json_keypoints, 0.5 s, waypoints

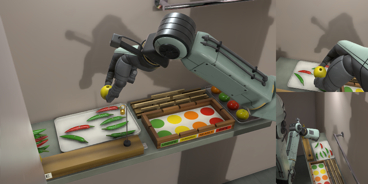R 545 154 883, 34 30 -89, 67 -74 0, 19, tips 19 30 148, 20 82 150, 8 54 76, -14 51 68. Camera 167 623 1296, 43 -70 -57, -85 -53 1
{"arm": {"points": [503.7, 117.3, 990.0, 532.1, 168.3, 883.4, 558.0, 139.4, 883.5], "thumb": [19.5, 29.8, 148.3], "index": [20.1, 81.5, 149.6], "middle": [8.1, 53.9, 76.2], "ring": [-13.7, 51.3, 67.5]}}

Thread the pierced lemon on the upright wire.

{"arm": {"points": [453.7, 112.3, 1006.7, 478.7, 163.1, 900.2, 497.0, 148.7, 900.2], "thumb": [21.7, 50.7, 142.5], "index": [23.2, 60.7, 143.7], "middle": [8.1, 54.0, 76.3]}}
